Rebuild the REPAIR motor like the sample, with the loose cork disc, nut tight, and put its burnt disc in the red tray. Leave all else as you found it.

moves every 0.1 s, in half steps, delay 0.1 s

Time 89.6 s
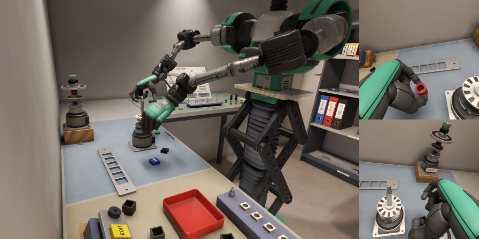C518 R462558477502594465400500495027t517518606i516576607m507544574r490540566l479539560e505486574 L473577440473593525567500574008t515469624i516437625m507455563r490457556l478458551e565500396

R509500444 L502596501
R504500472 L502572501
L502548501
L500522500
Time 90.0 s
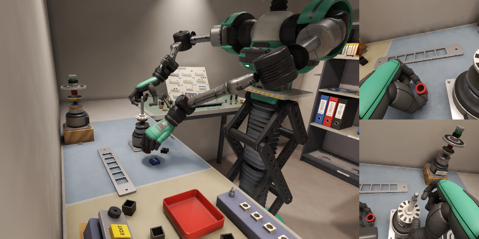C518 R463558469502593465400500496027t517518606i516576607m507544574r490540566l479539560e502487568 L474593439472593525567500574008t515469624i516437625m507455563r490457556l478458551e565509402

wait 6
L500498500
hold
hold
hold
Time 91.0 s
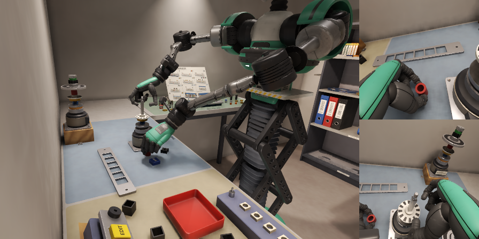C518 R463558469502593464400500496027t517518606i516576607m507544574r490540566l479539559e502487568 L474594440472593525567500574008t515469624i516437625m507455563r490457556l478458551e565509402

R496514491t500504500i500495500 L500504500
R495530482 L500510500t502490498
R496542478t500504500 L500514500
R497540481t500503500i500497500 L500512500
R499532487e493510479 L500508500
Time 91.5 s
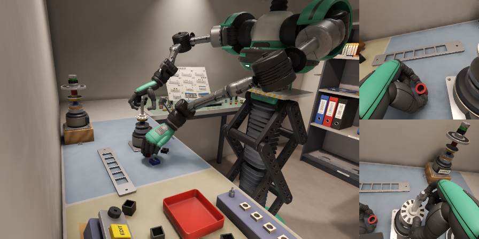C518 R462564466502594465400500495021t516522606i517571608m507544574r490540566l479539560e501491563 L473596439472593525567500574009t516470624i516437625m507455563r490457556l478458551e565510403

R500522492i500499500
R501510496t500499500i500499500
Rt501502499i501496499m500500498r500500499l500501499
Rt501505499i501494498m500500497r500500497l500500497
